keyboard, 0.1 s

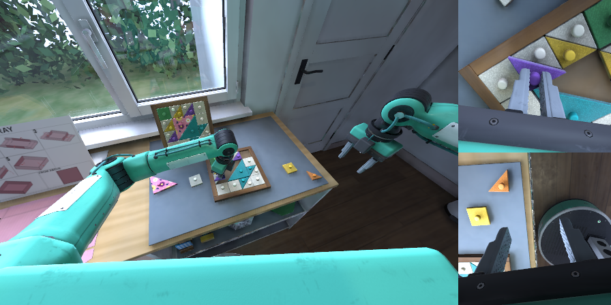R 414 410 316, 0 100 -1, 43 -1 -90, 60. L -36 573 374, -12 99 5, 43 1 90, 13. Base. Head -2 49. Camera 1402, 0 75 66, 100 0 0

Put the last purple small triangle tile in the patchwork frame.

L> d1 x5
